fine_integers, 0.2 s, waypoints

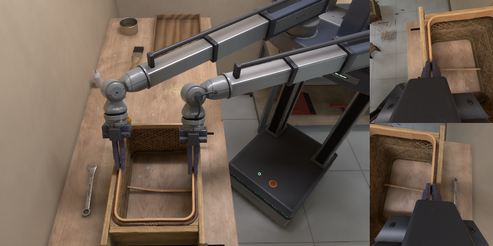R 966 -237 188, 38 40 -83, 72 -69 0, 5. L 820 -63 188, 39 39 -84, 70 -72 0, 5. Camera 1153 228 966, -45 -44 -78, -70 72 0
96609,-23718,18767,-25879,-11008,-7781,544,82011,-6290,18753,-26092,-10602,-7761,543

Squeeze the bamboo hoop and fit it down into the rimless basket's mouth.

96689,-23820,18787,-25935,-10911,-7774,0,82022,-6327,18801,-26107,-10724,-7765,35
